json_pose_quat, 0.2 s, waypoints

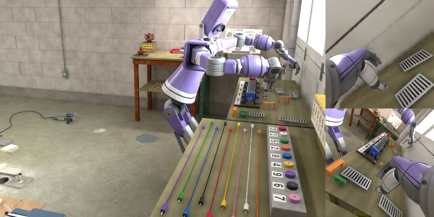R 455 -295 1021, 1 4 -100, -5 100 4, 28, tips 15 25 125, 23 68 125, 7 68 126, -10 40 66. L 632 400 1031, 0 0 -100, -100 8 0, 67, tips 15 -6 124, 24 -88 126, 6 -88 126, -10 -40 66. Base. Camera 400 -2085 1499, -28 91 -31, 96 29 0
{"right": {"position": [0.455, -0.295, 1.021], "rotation": [0.003, -0.026, 0.999, 0.018], "gripper": 0.028, "thumb": [0.015, 0.025, 0.125], "index": [0.023, 0.068, 0.125], "middle": [0.007, 0.068, 0.126], "ring": [-0.010, 0.040, 0.066]}, "left": {"position": [0.632, 0.400, 1.031], "rotation": [0.000, -0.677, 0.736, 0.000], "gripper": 0.067, "thumb": [0.015, -0.006, 0.124], "index": [0.024, -0.088, 0.126], "middle": [0.006, -0.088, 0.126], "ring": [-0.010, -0.040, 0.066]}, "base": [0.000, 0.000, 0.000]}

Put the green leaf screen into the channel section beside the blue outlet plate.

{"right": {"position": [0.435, -0.298, 1.021], "rotation": [0.004, -0.024, 1.000, 0.016], "gripper": 0.023, "thumb": [0.015, 0.031, 0.124], "index": [0.023, 0.066, 0.125], "middle": [0.007, 0.065, 0.125]}, "left": {"position": [0.637, 0.378, 1.031], "gripper": 0.068}}
